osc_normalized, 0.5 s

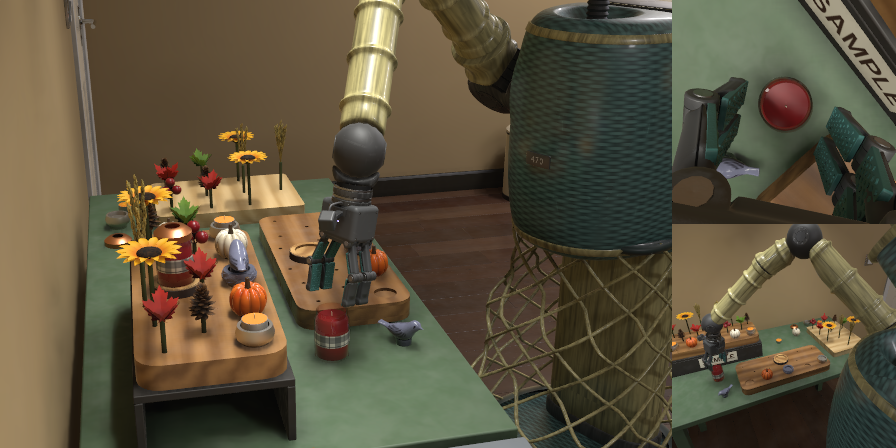R 794 88 119, 20 1 -98, 9 -100 0, 72. Camera 1636 1153 746, -58 -73 -35, -78 62 0

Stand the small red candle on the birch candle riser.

[0.040, 0.004, -0.209, 0.000, 0.000, 0.000, -0.28]
